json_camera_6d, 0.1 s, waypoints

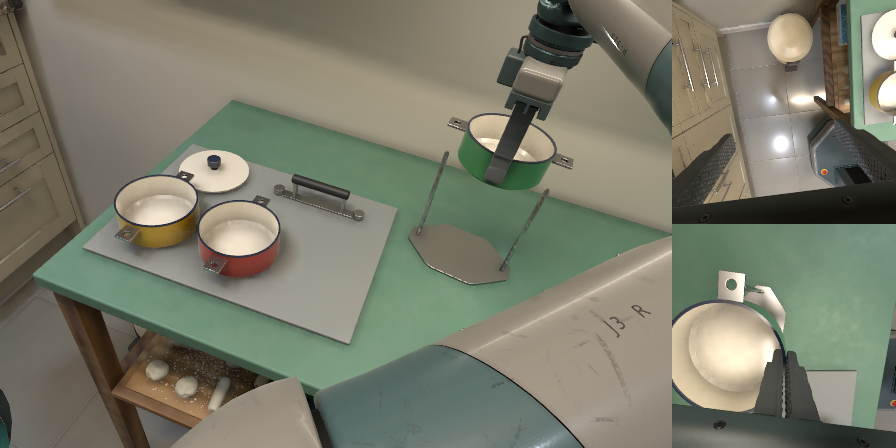R 224 -74 643, -13 72 68, -45 57 -69, 4. L -555 -354 641, -13 72 68, 94 31 -15, 128. Base. Camera 584, 13 -72 -68
{"right": {"position": [0.224, -0.074, 0.643], "rotation": [0.885, 0.395, -0.246, -0.446, 0.569, -0.691], "gripper": 0.004}, "left": {"position": [-0.555, -0.354, 0.641], "rotation": [0.314, -0.619, 0.720, 0.940, 0.307, -0.146], "gripper": 0.128}, "base": [0.000, 0.000, 0.000]}

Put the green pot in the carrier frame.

{"right": {"position": [0.220, -0.058, 0.658], "rotation": [0.886, 0.393, -0.246, -0.445, 0.570, -0.691], "gripper": 0.000}, "left": {"position": [-0.555, -0.354, 0.640], "rotation": [0.314, -0.620, 0.719, 0.940, 0.308, -0.146], "gripper": 0.128}, "base": [0.000, 0.000, 0.001]}
